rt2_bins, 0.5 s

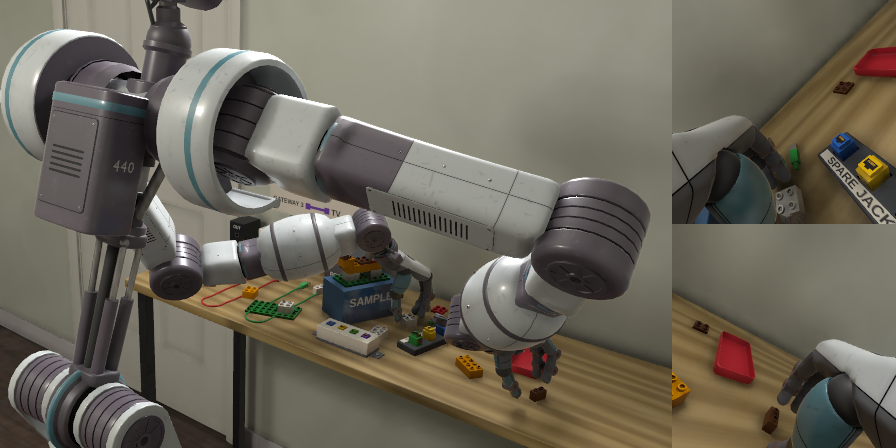R 536 -502 832, 30 -17 -94, 86 -37 34, 46, tips 21 25 153, 30 91 155, 6 91 155. L 696 -145 813, 0 0 -100, -93 37 0, 44, tips 22 -26 153, 30 -90 155, 6 -90 154. Base. Camera -745 -894 1547, 79 53 -31, 57 -82 5

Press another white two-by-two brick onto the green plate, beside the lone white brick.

0 128 128 128 128 128 128 157 128 128 128 128 128 128 128 128 128 128 128 125 128 128 128 198 128 122 128 128 135 128 128 135 128 128 128 128
